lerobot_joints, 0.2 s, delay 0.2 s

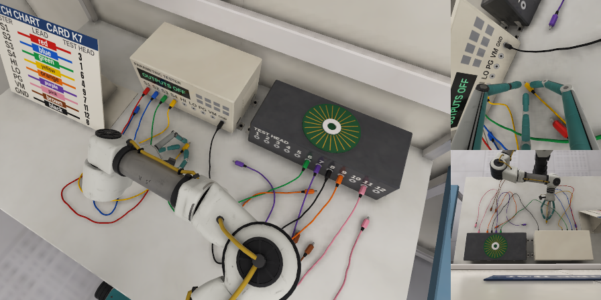R joints 107 23 -101 111 -131 85 98, 639 0 34, 72 -7 -69, -68 6 -73, 23, tips 0 -18 199, 15 9 199, -16 9 199. Torso joints 254. Base. Camera 386 -288 724, 40 21 -89, 47 -88 0
{"j1.pos": 107.4, "j2.pos": 22.7, "j3.pos": -100.9, "j4.pos": 111.2, "j5.pos": -130.7, "j6.pos": 85.1, "j7.pos": 98.4, "grip.pos": 13, "thumb_x.pos": 0.0, "thumb_y.pos": -17.9, "thumb_z.pos": 199.3, "index_x.pos": 14.9, "index_y.pos": 8.6, "index_z.pos": 198.6, "middle_x.pos": -15.8, "middle_y.pos": 9.1, "middle_z.pos": 198.9, "t1.pos": 253.7, "forward.pos": 0.0, "left.pos": 0.0, "turn_left.pos": 0.0}

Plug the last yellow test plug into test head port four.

{"j1.pos": 105.6, "j2.pos": 22.2, "j3.pos": -101.9, "j4.pos": 110.5, "j5.pos": -133.0, "j6.pos": 84.3, "j7.pos": 99.2, "grip.pos": 14, "thumb_x.pos": 0.0, "thumb_y.pos": -17.8, "thumb_z.pos": 199.1, "index_x.pos": 15.4, "index_y.pos": 8.8, "index_z.pos": 199.5, "middle_x.pos": -15.5, "middle_y.pos": 9.2, "middle_z.pos": 198.7, "t1.pos": 253.8, "forward.pos": 0.1, "left.pos": 0.1, "turn_left.pos": 0.0}
